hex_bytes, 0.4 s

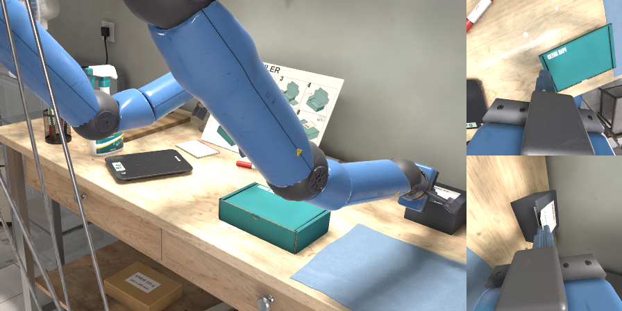R 477 503 1075, 58 47 67, 31 -88 35, 0. L 51 450 1167, 29 96 3, 27 -5 -96, 0. Base. Camera 597, 2 37 93, 100 -5 0

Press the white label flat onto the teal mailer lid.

8BBA185F18268167E4FFF800800800800800800FF8800800800
